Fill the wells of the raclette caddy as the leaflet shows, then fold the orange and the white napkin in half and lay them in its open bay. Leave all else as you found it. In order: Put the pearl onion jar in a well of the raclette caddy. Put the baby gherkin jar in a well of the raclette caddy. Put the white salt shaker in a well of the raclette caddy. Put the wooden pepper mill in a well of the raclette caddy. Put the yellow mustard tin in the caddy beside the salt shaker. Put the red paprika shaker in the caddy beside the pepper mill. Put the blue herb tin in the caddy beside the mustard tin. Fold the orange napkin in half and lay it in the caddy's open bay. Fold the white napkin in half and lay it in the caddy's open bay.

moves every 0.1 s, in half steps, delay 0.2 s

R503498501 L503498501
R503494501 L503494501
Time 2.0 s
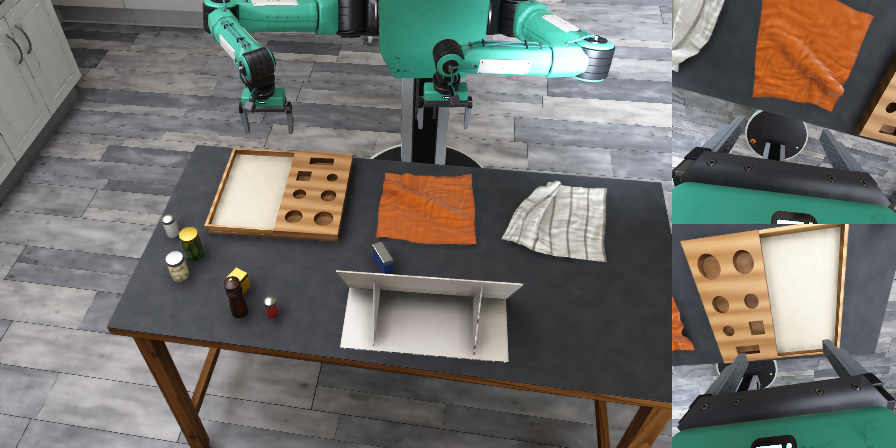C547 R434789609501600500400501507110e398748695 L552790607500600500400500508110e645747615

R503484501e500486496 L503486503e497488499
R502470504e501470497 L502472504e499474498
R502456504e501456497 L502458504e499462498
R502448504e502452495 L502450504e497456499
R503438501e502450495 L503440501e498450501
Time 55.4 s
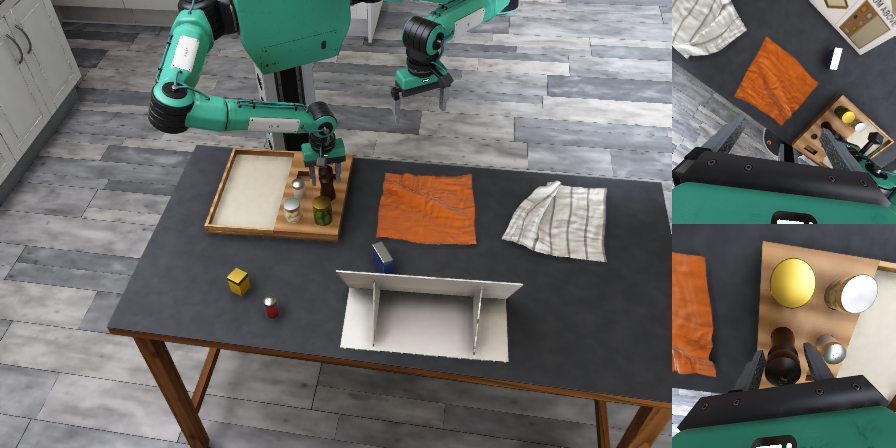C547 R471817587500600500401500483057e387730565 L532754574500600500405500467110e588715648

hold
hold
R500484500
R500470496500500500508
R500456476498504501500
R499450452498510501500
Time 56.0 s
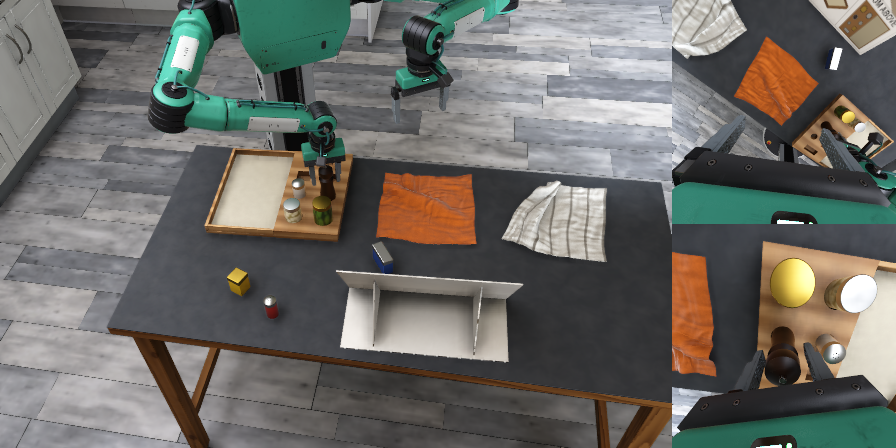C547 R472815587500600500401500483058e386728565 L532754574500600500405500467110e588715648

R493462423496514500500e479476502
R486480402494518501500e479486502
R466492397494518501500e467498503
R447498403494518502500e452500505
R433498409494522501500e447498508
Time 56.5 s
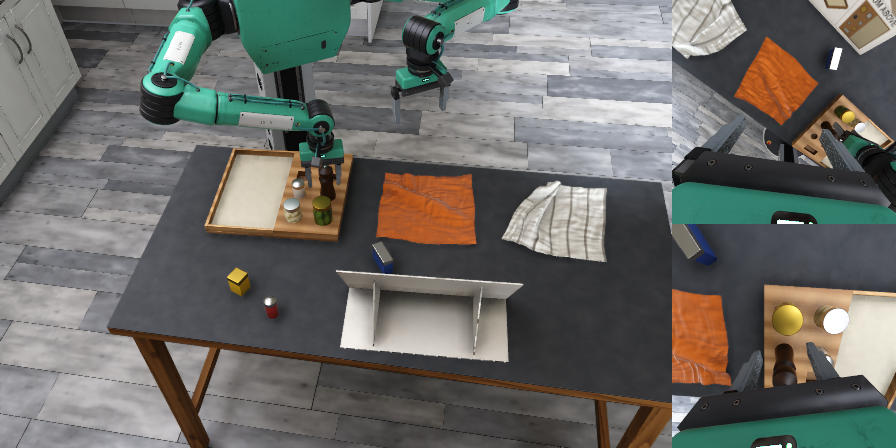C547 R469807566499600497400499496065e380724566 L532754574500600500405500467110e588715648

R424498415492526501500
R419498417490528502500
R418498420492526501500
R417498423492524501500e449500513
R414498426493524503500e452498514
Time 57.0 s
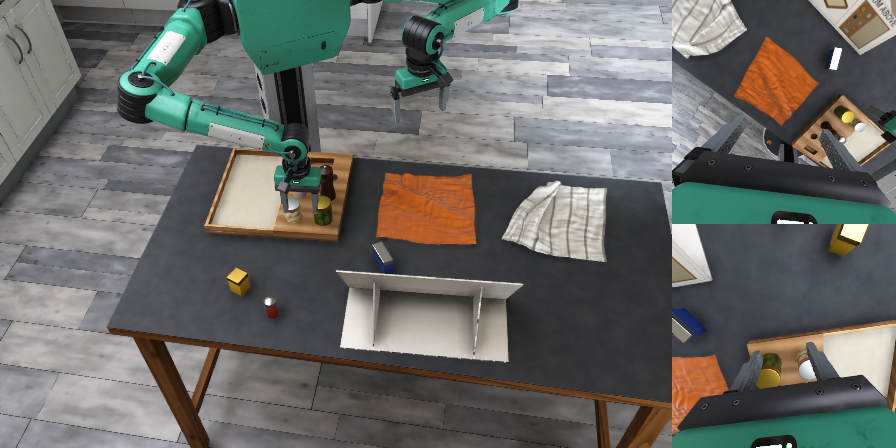C547 R452807545497600491401498516065e365724569 L532753574500600500405500467110e588715648

R412500427493524503500e460502513
R413504429492526501500e462504514
R414508428490528502500e470508511
R417514429490530502500e479512507
R425528437492524501500
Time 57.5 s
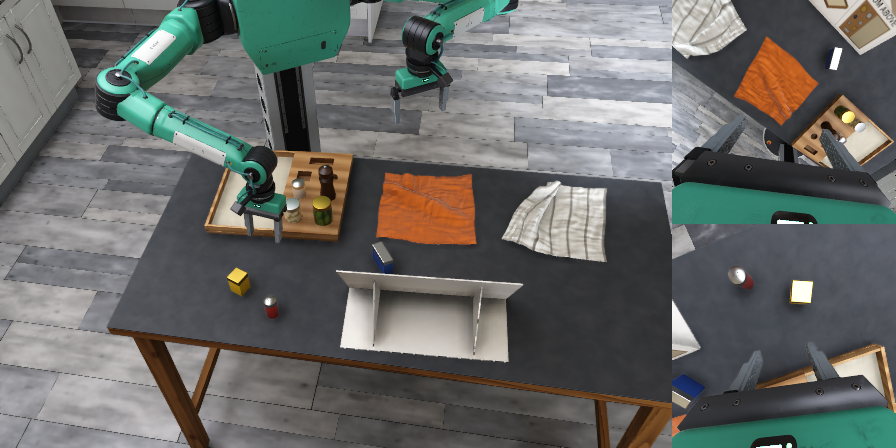C547 R427808523492599486409499540065e353724573 L532754574500600500405500467110e588715648

R435542450494518502500
R461538469496512502500
R484530487496508502500
R497516499
hold
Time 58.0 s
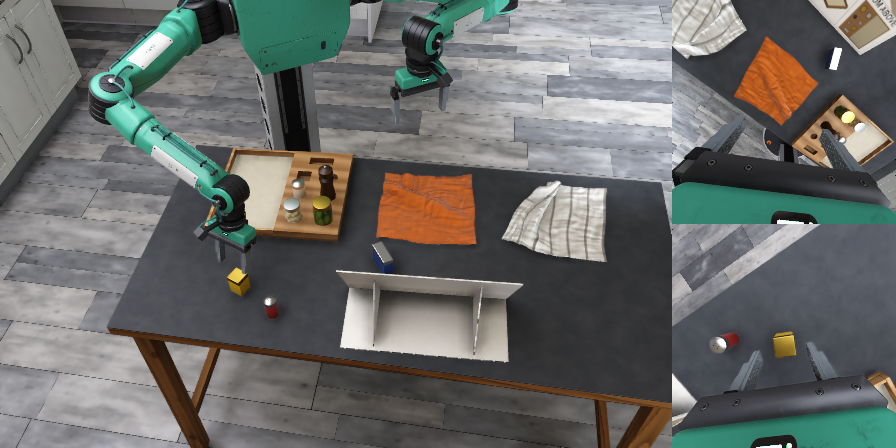C547 R414816512489598484416499554065e350729574 L531754574500600500406500467110e588715648

hold
hold
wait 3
R503496503
hold
hold
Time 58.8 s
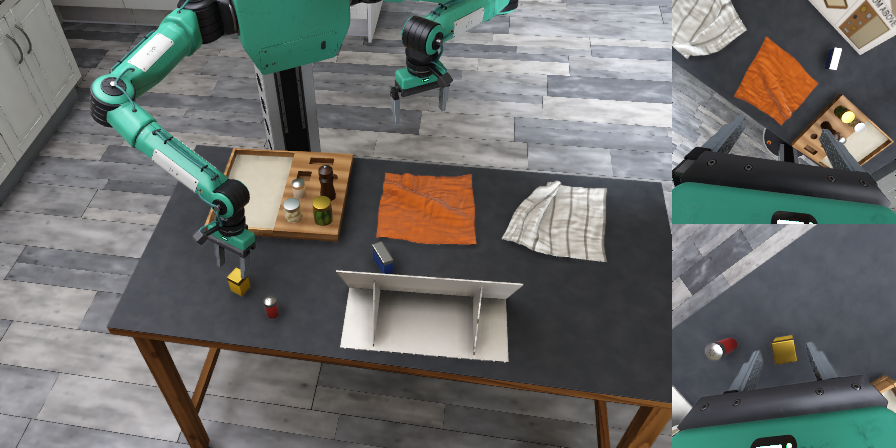C547 R414818512488598483416500555065e351729574 L532754574500600500405500467110e588715648

hold
R499510503
R500526504
R500542504e515516494
R500550504
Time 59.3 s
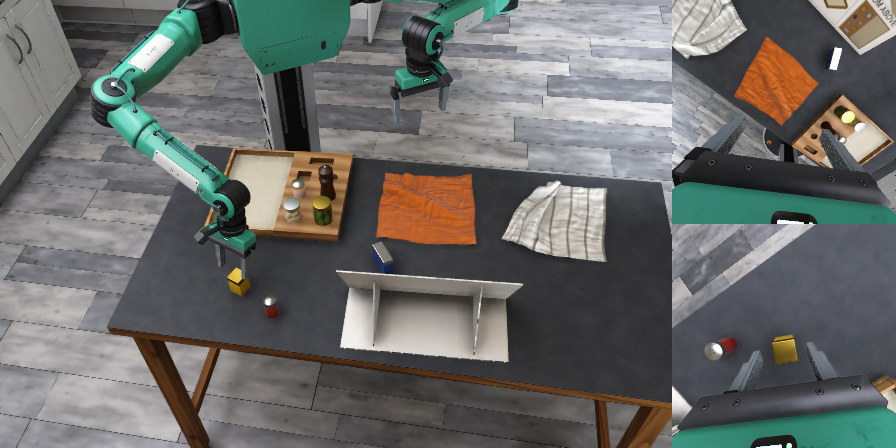C547 R414820512488598483416500555065e351731573 L531754574500600500405500467110e588715648

R500546504500502500500
R500534504
R501516502
hold
hold
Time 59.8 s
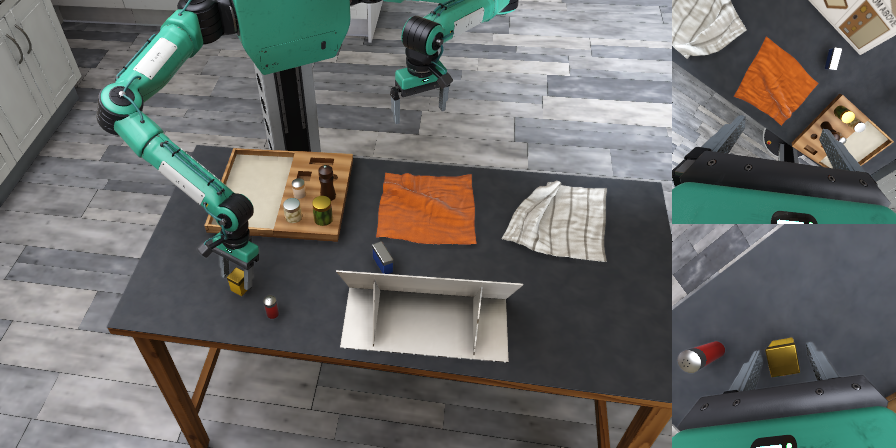C547 R414831512488598483417499555065e354735572 L531754574500600500405500467110e588715648

R502496504500500500468
hold
R499498503
hold
hold
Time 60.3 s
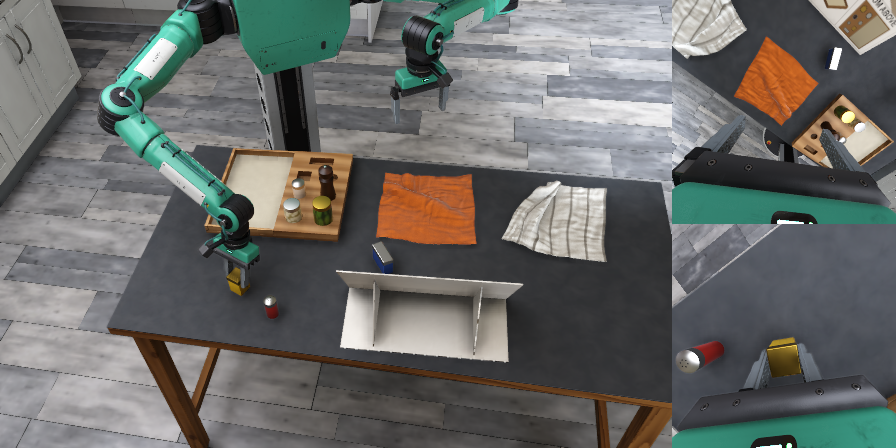C547 R414831512488598483417500555039e354735572 L532754574500600500405500467110e588715648

R501498502500500500492
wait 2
R501488506500500500490
R502476514
R508462538
R514454564500498500500e475474508
R518456586500492500500e474470511 Le499500498
R521460595500488500500e473472514
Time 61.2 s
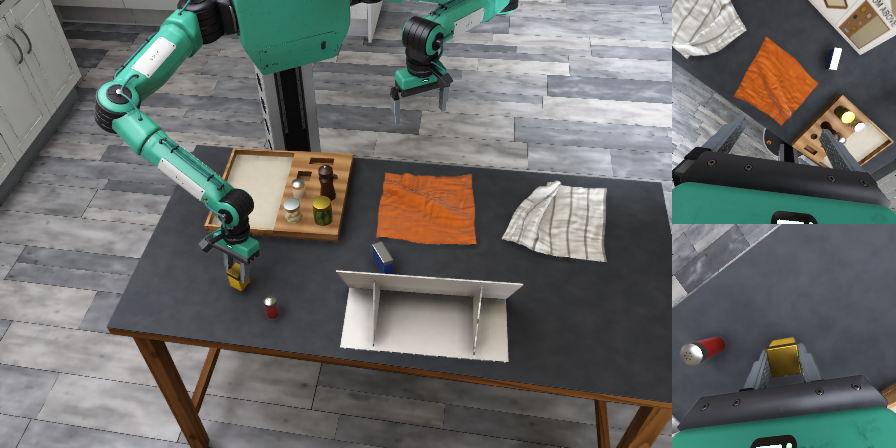C547 R415825517488598483417500555038e350731574 L531754574500600500405500467110e588715648

R523466603500486500500e479482511
R523468603502486499500e481486511
R525468603502488499500e490482507
R522474606500490500500
R524472605500490500500
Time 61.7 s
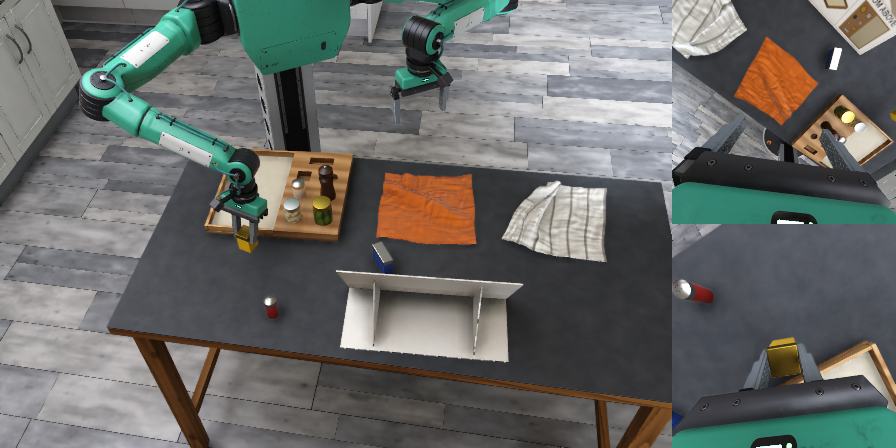C547 R421816542491598481411500546038e343725577 L531753574500600500405500467110e588715648

R525472604502488499500
R527474604503488501500
R530476605501488502500e530488485
R534476603500486500500e538486482
R537474602500486500500e547488478
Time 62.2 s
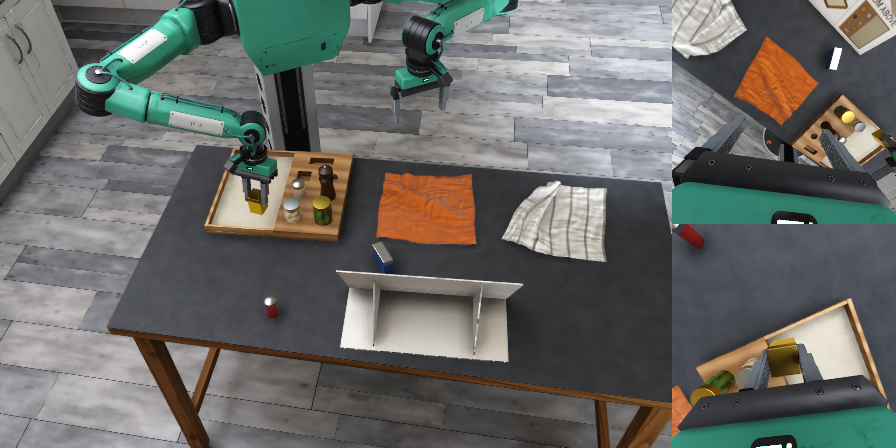C547 R427810569492598480407500537038e345723577 L531753574500600500405500467110e588715648

R541476600502490499500e559496475
R547474595502492499500e577492471
R561476585502492499500e598492469
R571482574500492500500e613494469
R572502561500490500500e613508475
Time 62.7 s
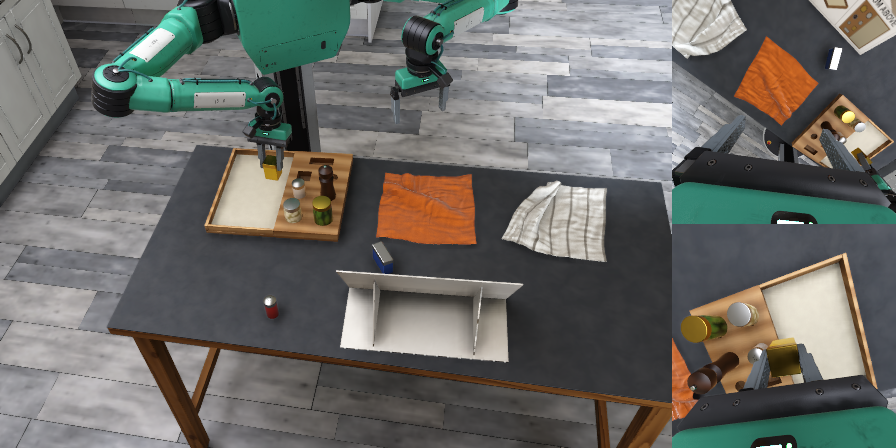C547 R437803594494598480404500527038e363720570 L531754574500600500405500467110e588715648

R563526545500488500500
R543552529500488500500
R525568518500490500500
R510558509502492499500
R502538504
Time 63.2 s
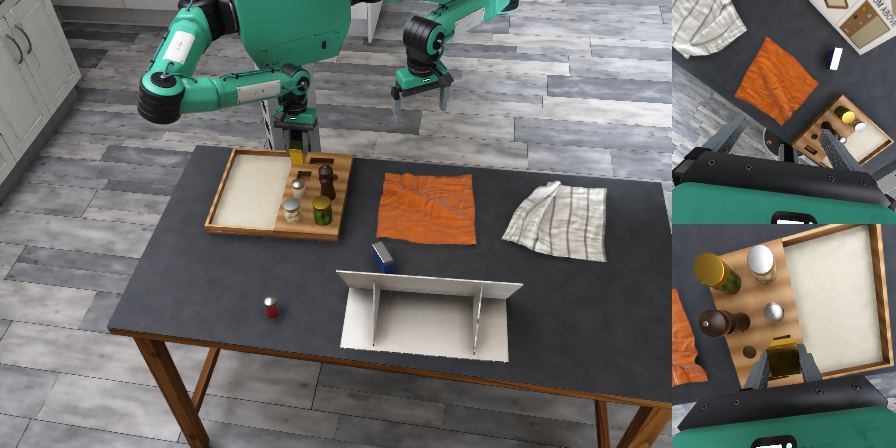C547 R453810606496598479402499518038e386728566 L532754574500600500405500467110e588715648

R499516503499498498500e499504498
Re502500499
hold
hold
hold
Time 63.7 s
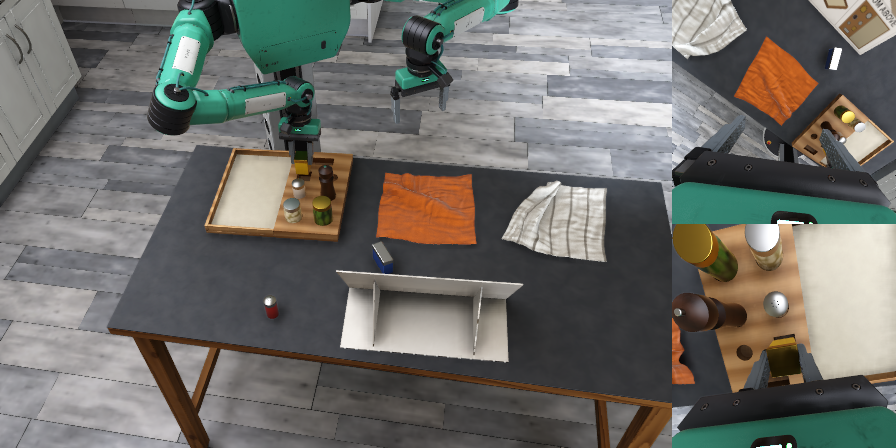C547 R454817607497598479401500515038e387731565 L532754574500600500405500467110e588715648

hold
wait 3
R496500500
hold
hold
hold
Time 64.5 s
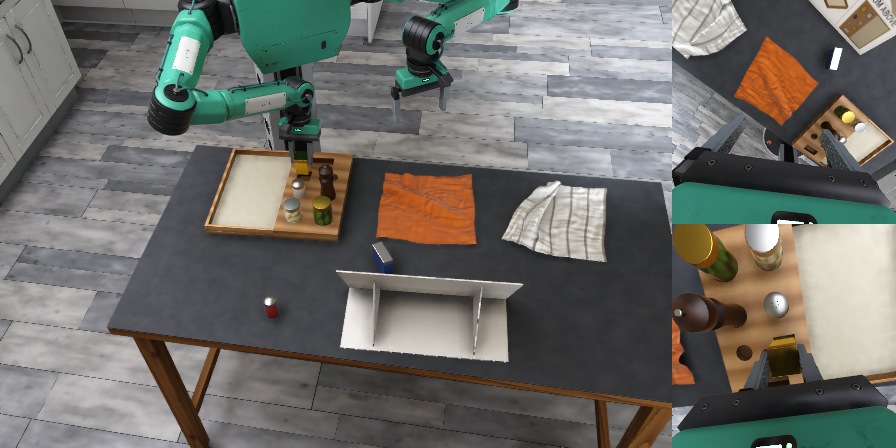C547 R454817607497598479401500515038e386731565 L532754574500600500405500467110e588715648

R499506503
R499514503500498500500
R497520503500496500500
R496520502
R497520503
R498518501
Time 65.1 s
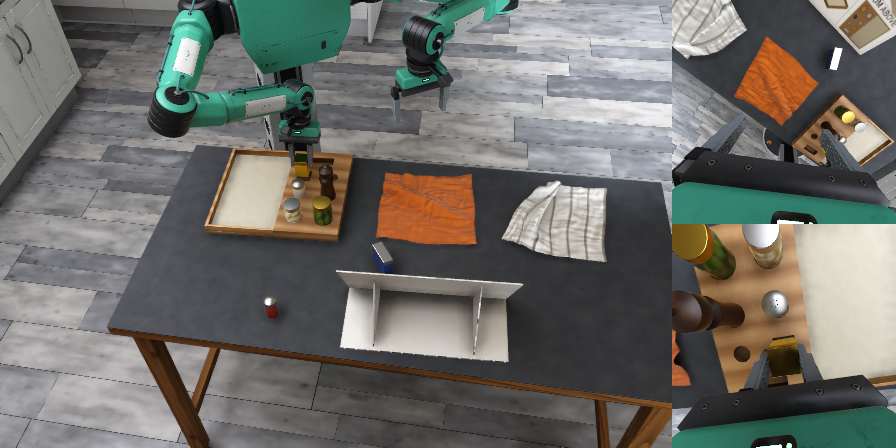C547 R453820607497598479401500513038e386734565 L532754574500600500405500467110e588715648

R501520502e504512500
R499524503e504514500
R497524503e507514501
R498518501
R498510501
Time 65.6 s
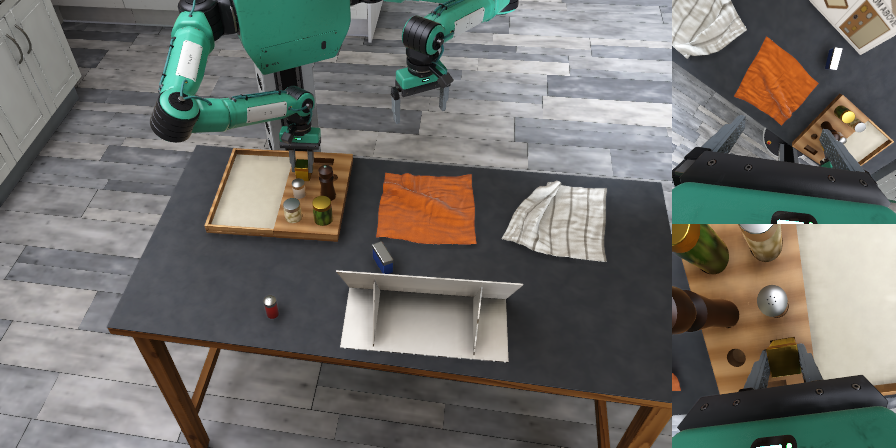C547 R454827607497598479401500514038e387738566 L532754574500600500406500467110e588715648

hold
hold
hold
R496502502500500500517
hold
R498502501
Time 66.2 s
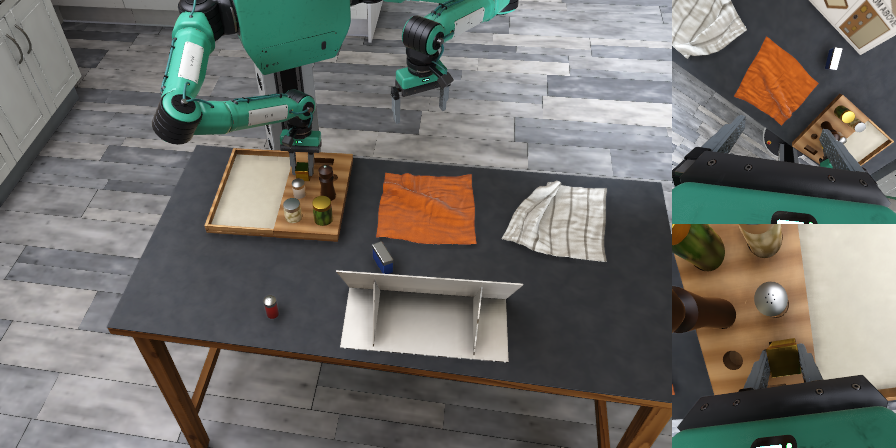C547 R454828607497598479401500513038e388738566 L532754574500600500406500467110e588715648

hold
hold
hold
R499484503
R497468499
R496440491502496499500
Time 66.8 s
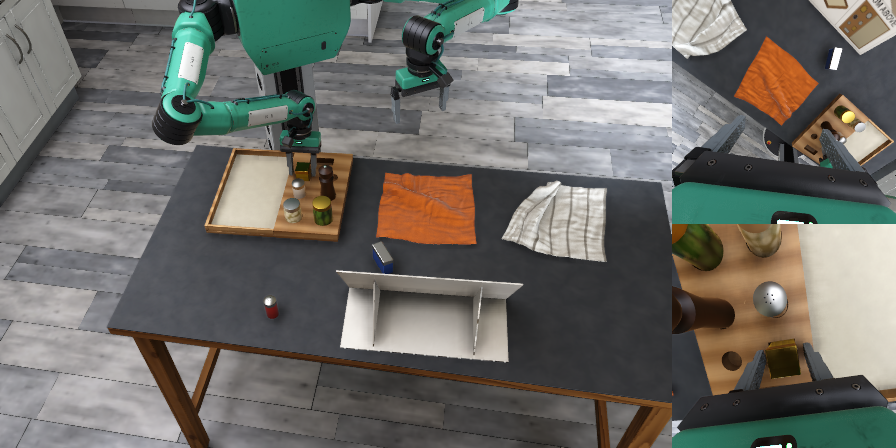C547 R453828607497598479401500513055e388738566 L532754574500600500405500467110e588715648

R489420481503490501500e460432502
R479416457504478500500e432420510
R471426434505470502500
R464450416506468504500
R459468405506468504500
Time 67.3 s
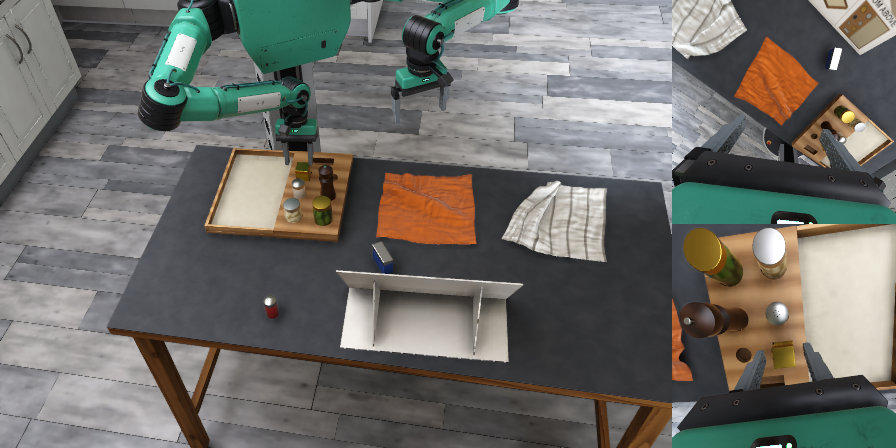C547 R451811600499598481400499502055e374722567 L532754574500600500405500467110e588715648

R454490398506470504500
R456500397505472502500
R459506396505474502500e444498522
R463508394503474503500
R471506393503474503500
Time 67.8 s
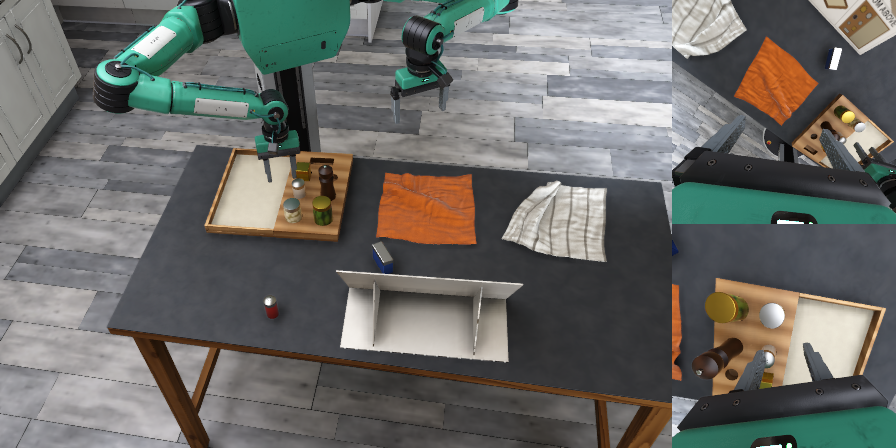C547 R440806575501599487403497476055e352718574 L532754574500600500406500467110e588715648

R476508393503474503500
R481508391503474503500e505512496
R487508390503474503500e519510489
R496508390503474503500e532514484
R501508391503474503500e544516481
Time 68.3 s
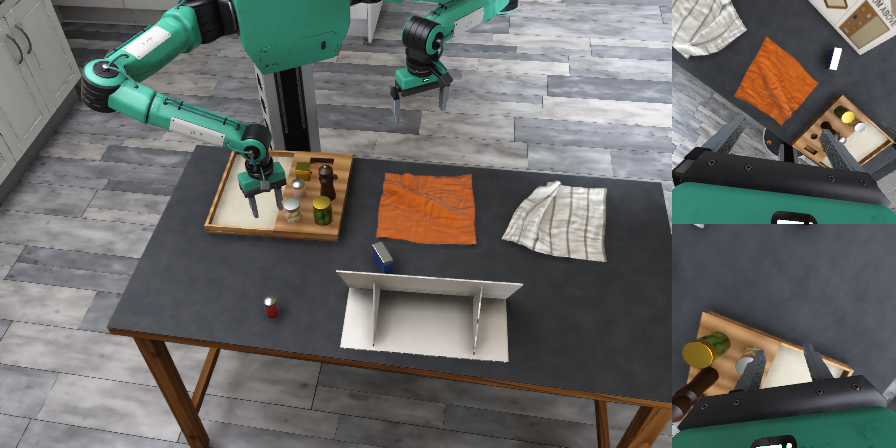C547 R434809546501600492411497454055e350720575 L531753574500600500405500467110e588715648

R504508389503474503500e556518478
R509506389503474503500e564524477
R512506390505472502500e578534473
R513510394505470502500e587540475
R512516401503472503500e593544479
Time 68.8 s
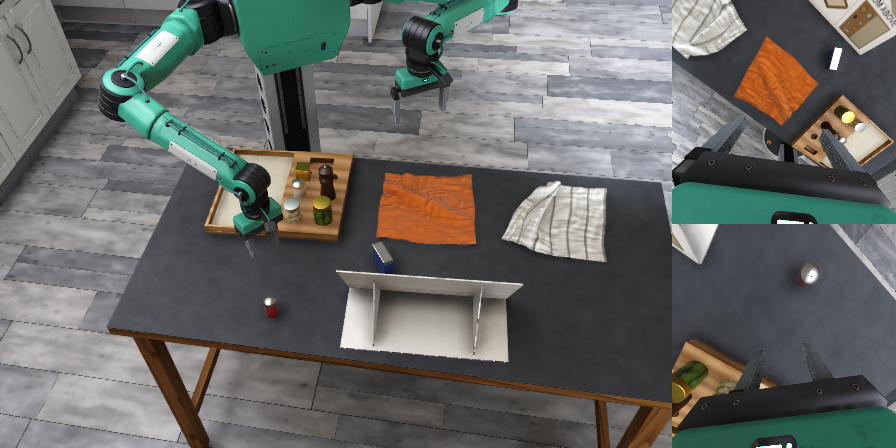C547 R435811513501600497426499433055e364726569 L532753574500600500405500467110e588715648

R511518415501478502500e593546484
R509516440501486502500e580540489
R505516467500492500500e555530496
R502510490
hold
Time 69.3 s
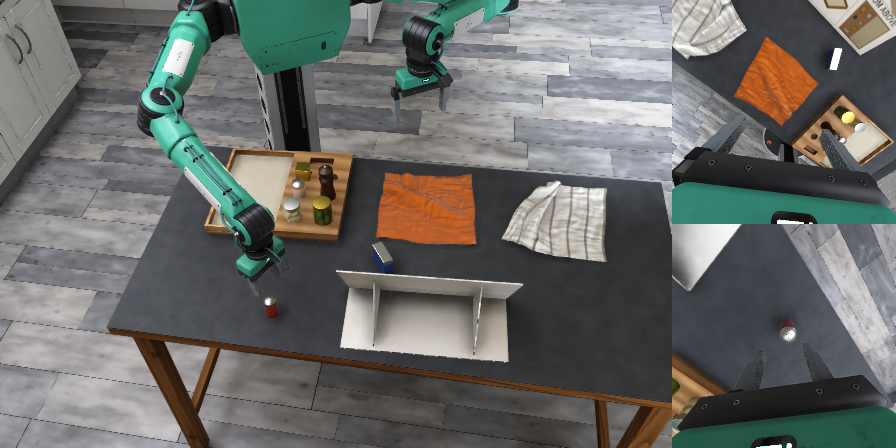C547 R437816494500600501438501421055e383735566 L532754574500600500405500467110e588715648

hold
hold
hold
hold
R499498503
hold
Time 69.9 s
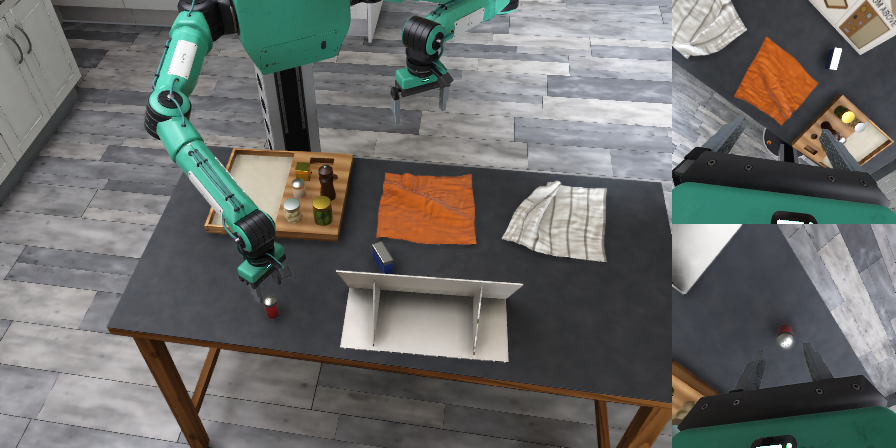C547 R437817493500600500439500421055e383735566 L532754574500600500405500467110e588715648

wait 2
R501510502
R501524502
R498542501
R497548499
R497546499
R500532500
R499516503
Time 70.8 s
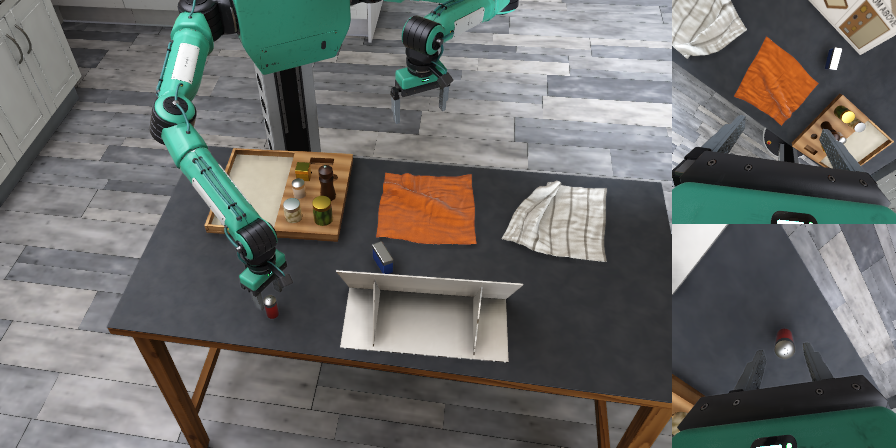C547 R437826493500600500439500421055e387742566 L532754574500600500405500467110e588715648

hold
hold
R499498503498500501468
hold
hold
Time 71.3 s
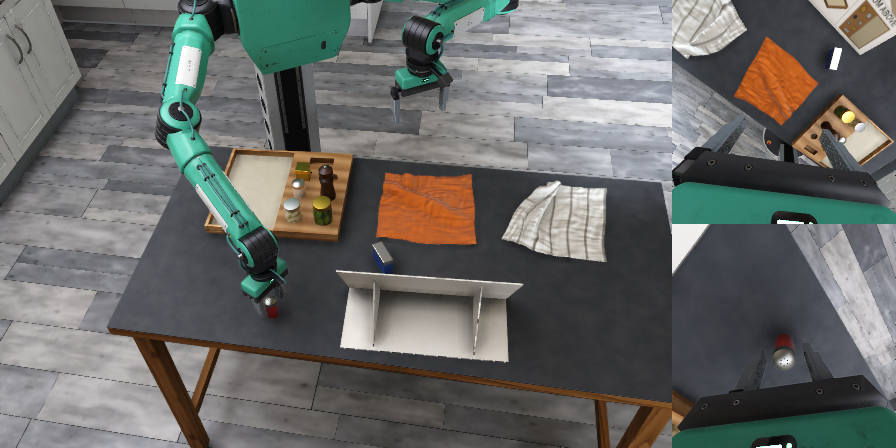C547 R437829492500600500439500421055e387744566 L532754574500600500405500467110e588715648

hold
hold
hold
R499486507500500500490
R501472517500500500490
R507458541500498500490e469464498
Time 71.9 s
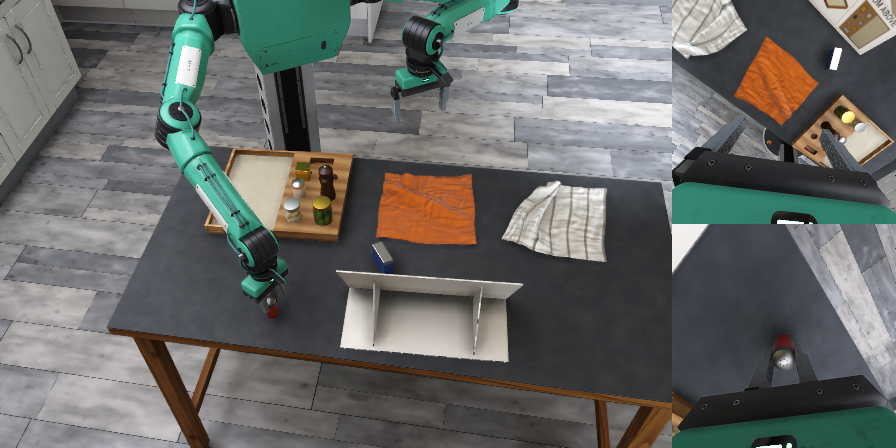C547 R437829493500600500439500421029e387743566 L532754574500600500405500467110e588715648

R510450563500494500500e452452501
R511450580502486499500e449454502
R512454588502476499500e452460505 Le496502495
R514458594502468499500e454462509
R516458598503462501500
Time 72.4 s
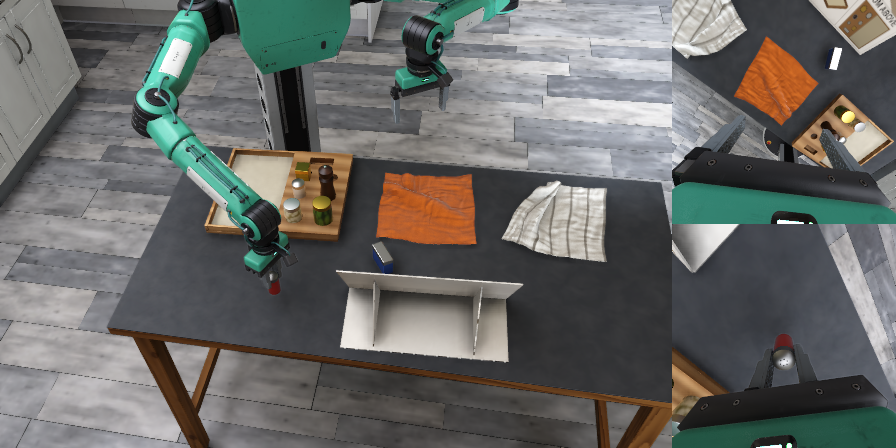C547 R440818508500600499447500415029e373731567 L532754574500600500406500467110e588715648

R518458601503462501500
R519460605500466500500
R518462608502468499500e475474508
R518462608502470499500e483472507
R518462608503470501500
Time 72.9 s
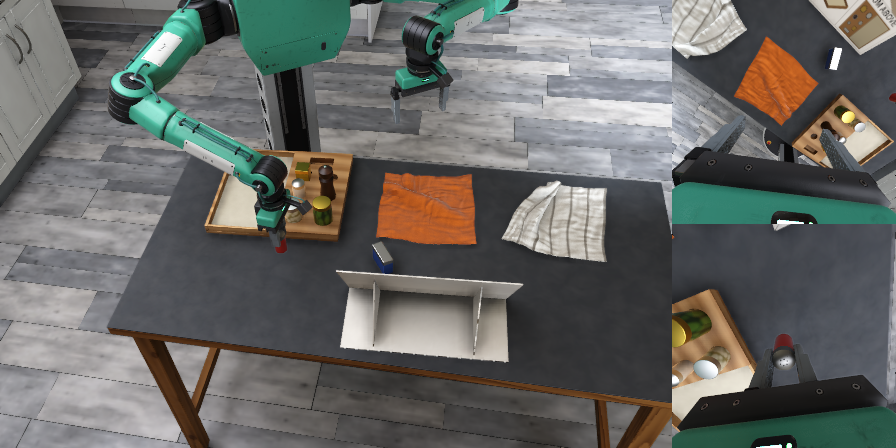C547 R444808534500600499475499403029e362723570 L532753574500600500405500467110e588715648

R520462607500468500500
R522462606500468500500
R524464605502466499500e509478501
R525464604503464501500e521476498
R527462604503464501500e524476496
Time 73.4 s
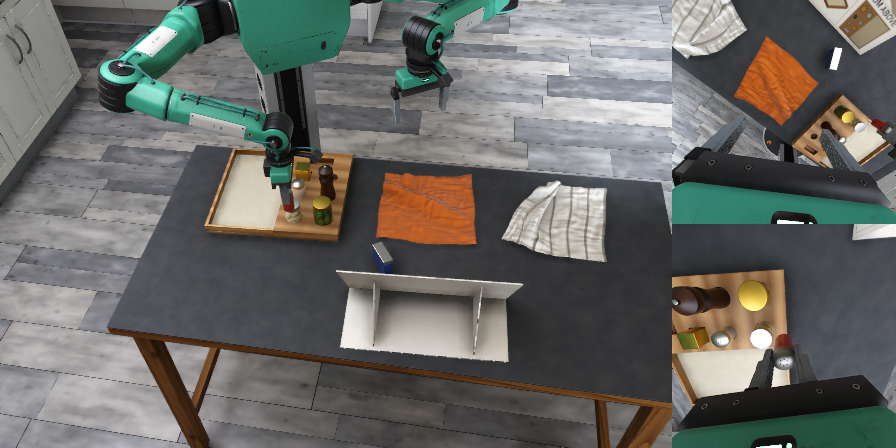C547 R449799561500600499504499400029e360716571 L532754574500600500406500467110e588715648

R530464600500468500500e533480495
R533464597500472500500e541478493
R541464595502478499500e558478493
R549464592502480499500
R557474582500478500500
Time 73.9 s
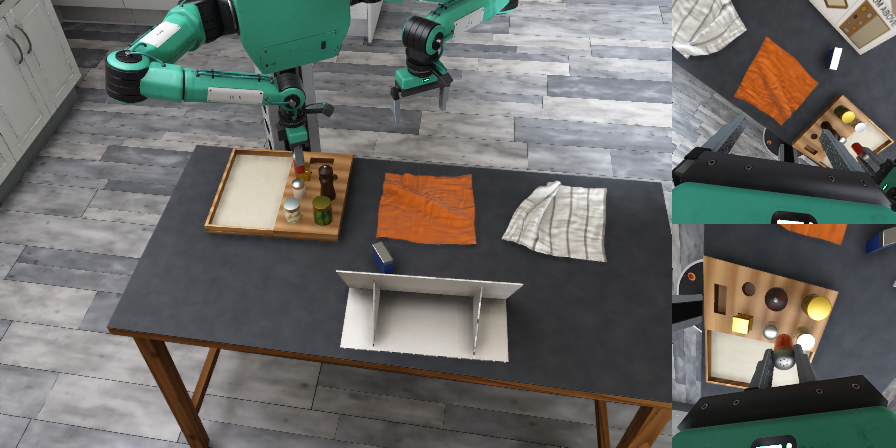C547 R457790587500600500530500405029e369710570 L532754574500600500405500467110e588715648

R562492569500476500500
R557524552502474499500
R545554539502470499500e570530490
R528580525500466500500
R516592517500464500500
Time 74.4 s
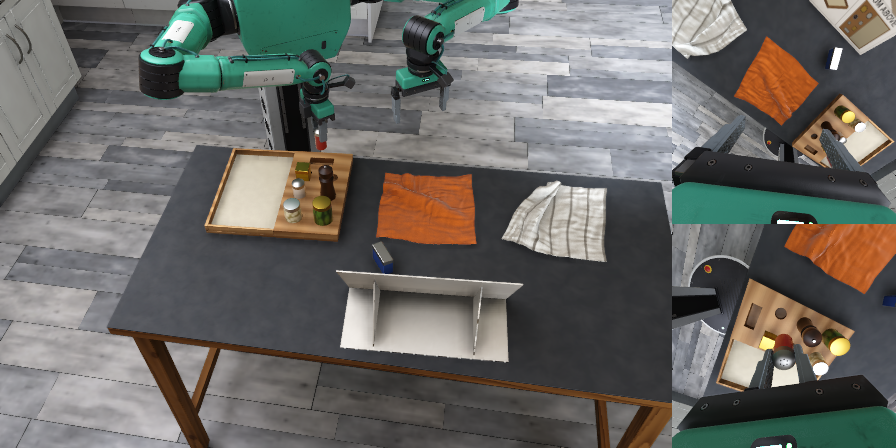C547 R472794604499600500554501416029e390710568 L532754574500600500405500467110e588715648

R507594510499468498500
R503588507499472498500
R500566504499480498500e516538497
R499540503500488500500
R498516501
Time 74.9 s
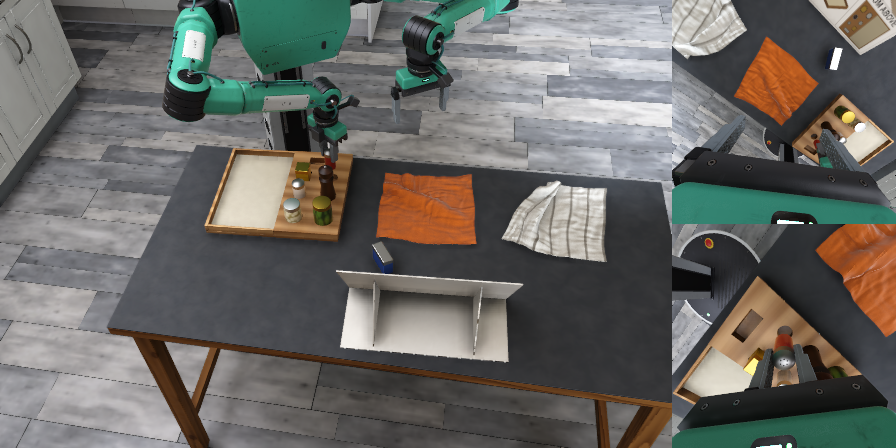C547 R474815605500600500572500431029e398724566 L532754574500600500405500467110e588714648

hold
hold
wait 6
R496500502
R496500500
hold
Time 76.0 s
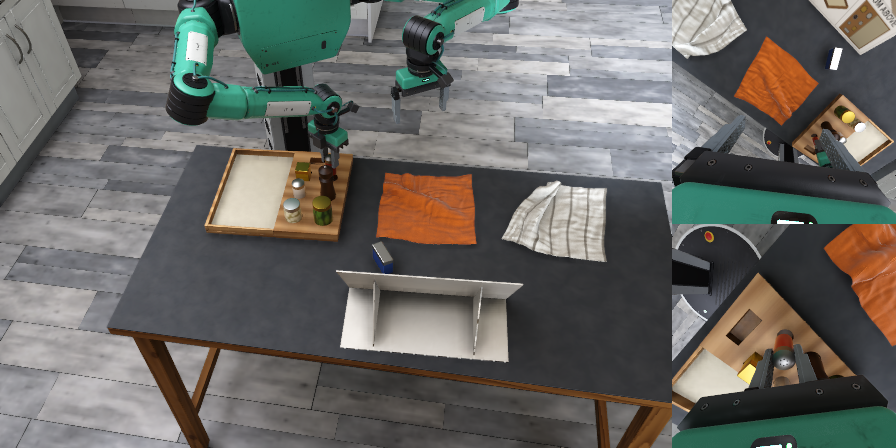C547 R474817605500600500573500432029e399725566 L532754574500600500406500467110e588714648

hold
hold
R501506502
R503514501
R503518501
R503518501
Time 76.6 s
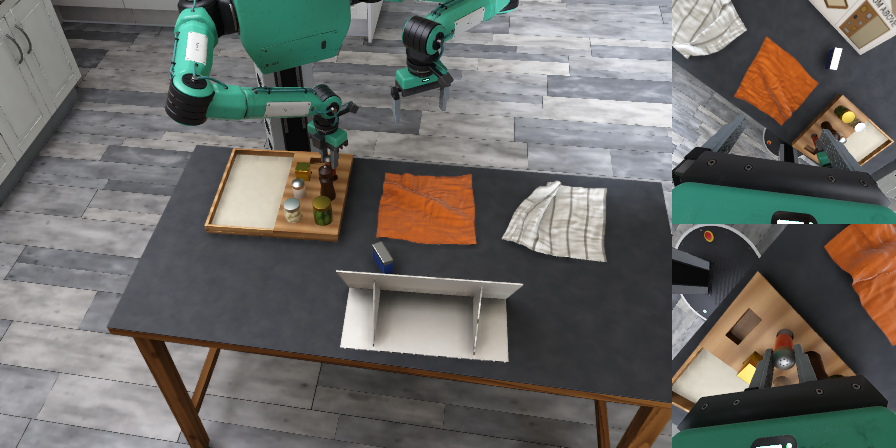C547 R474818605500600500573500432029e399726566 L532754574500600500405500467110e588714648

R501520502
R499520503
R498520501
R498522501
R497522503
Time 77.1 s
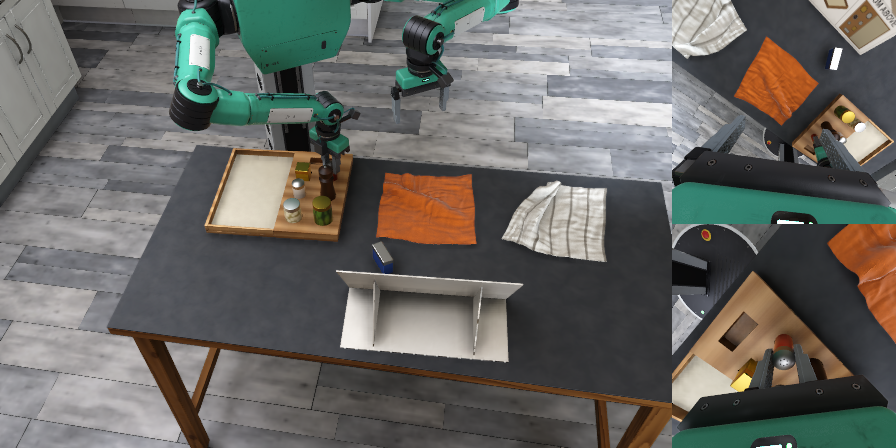C547 R475824605500600500573500432029e400730566 L532754574500600500405500467110e588714648

R499518503
R498510501
hold
hold
hold
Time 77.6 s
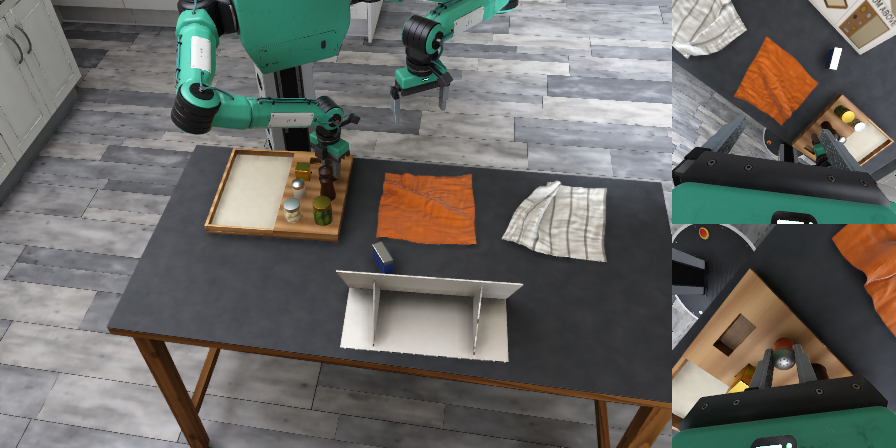C547 R475827605500600500573500432029e400732566 L532753574500600500405500467110e588714648

R498512501500500500517
hold
hold
hold
hold
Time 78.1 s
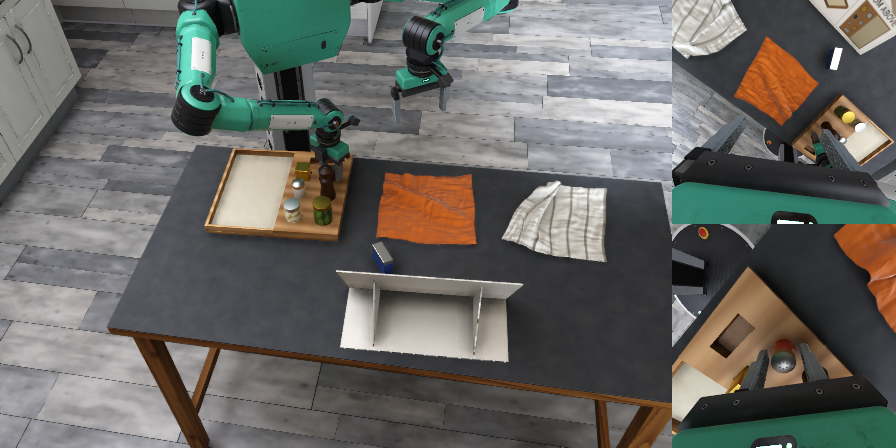C547 R475829605500600500573500432046e401733566 L532754574500600500406500467110e588714648

hold
hold
hold
R498486501 L507498506
R499468503500498500508 L519498509
R503442501500494500500e496456500 L540498518
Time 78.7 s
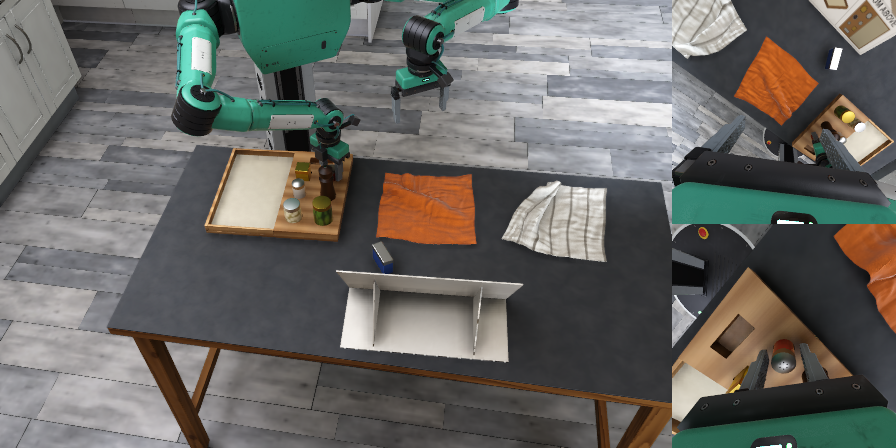C547 R475828605500600500573500432046e400733566 L532754574500600500405500467110e588714648

R507422497498488501500e496448502 L561498526
R517414493498478501500e499444503 L577498532
R526420489500470500500 L584500533
R543440479500468500500 L581500531
R558466468500470500500 L570500526
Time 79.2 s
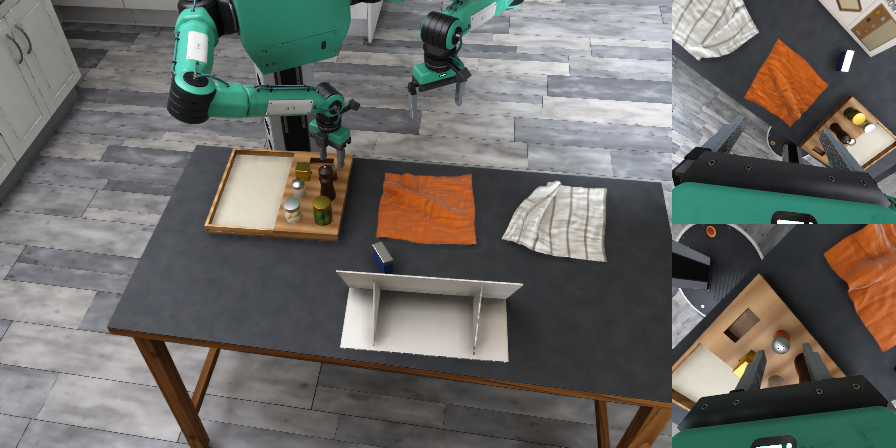C547 R477811604500600500581500441054e400720566 L546753579500600500405500467110e596716660

R563490444500474500500 L550498520
R561506424500474500500 L530498513
R546514415500472500500e520518502 L509496507
R533514414500468500500
R525512406499464498500 L496496502
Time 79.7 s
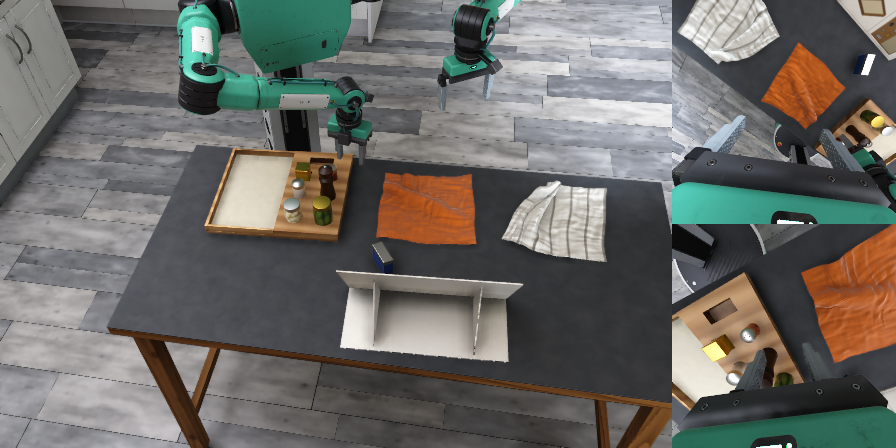C547 R493806590499600500593501464054e408721567 L561754584499600500405499467110e600718668

R521512402499462498500
R518514396499462498500e513524501
R517514393498464501500
R515514393498464501500
R512516397499462498500
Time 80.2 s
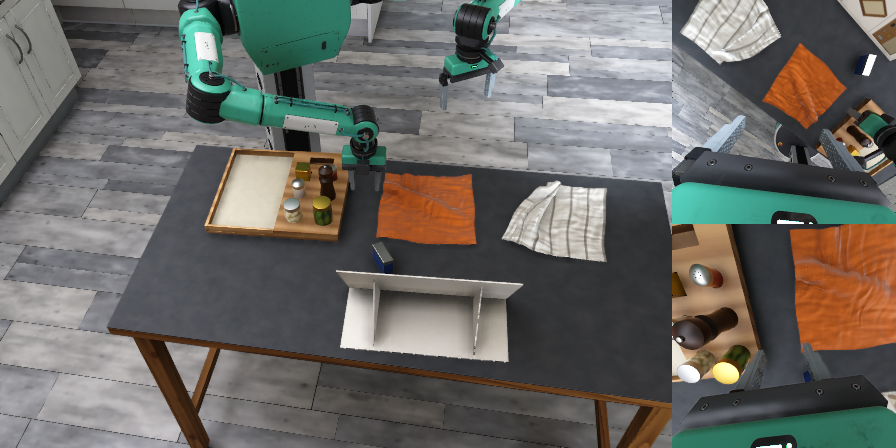C547 R499810565500600501600500496054e411727568 L561754584500600500405500467110e600718668

R510516402499462498500
R510518411497462499500e540528511
R508518418497470499500
R508518427497478499500
R506520447498488501500
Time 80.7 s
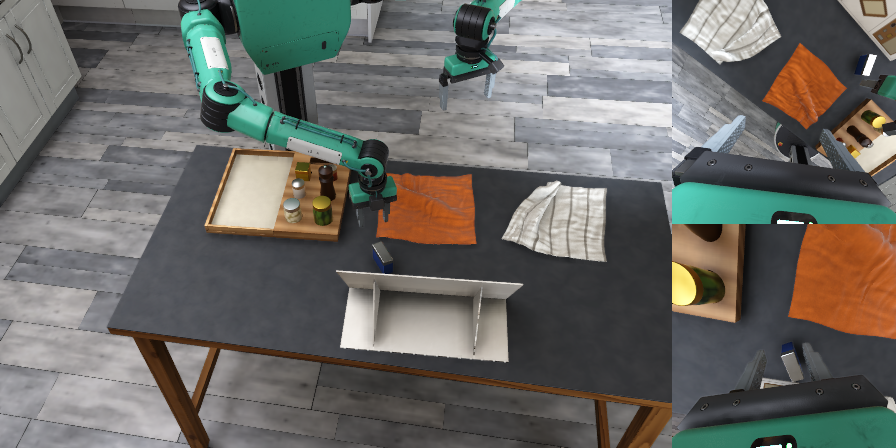C547 R503815539500600501596500529054e419735570 L561754584500600500405500467110e600718668

R502518469498492501500
R499510487 L496498502
hold
hold
R499498503
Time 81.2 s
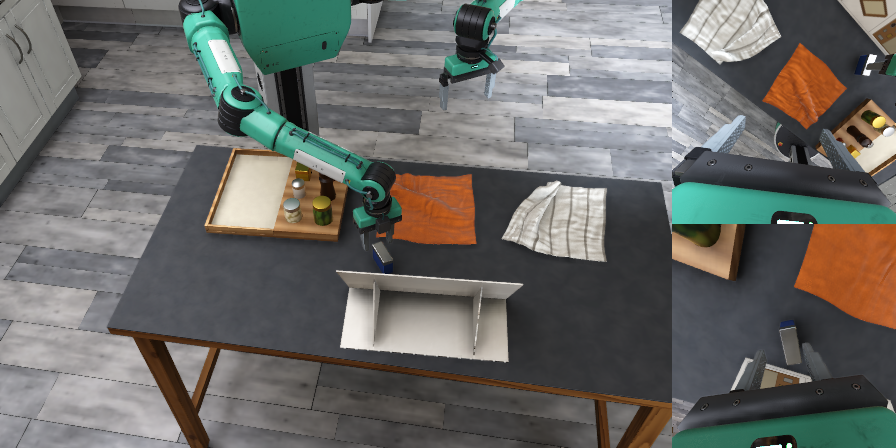C547 R505819529499600500593500537054e425740572 L561754584500600500405500467110e600718668

hold
hold
hold
hold
L494496501
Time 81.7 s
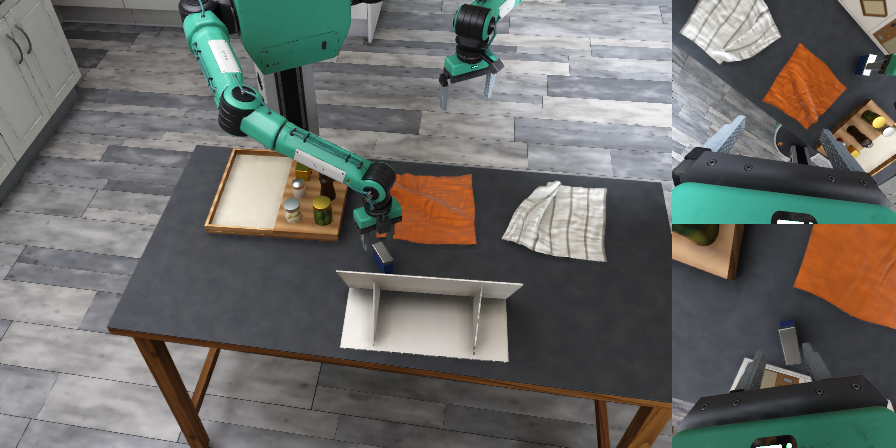C547 R505819529499600500593501537054e425740572 L561754584500600500406500467110e600718668

hold
R496498502 L494496501
hold
L496498502
hold
R501502502
R509510501500498500500
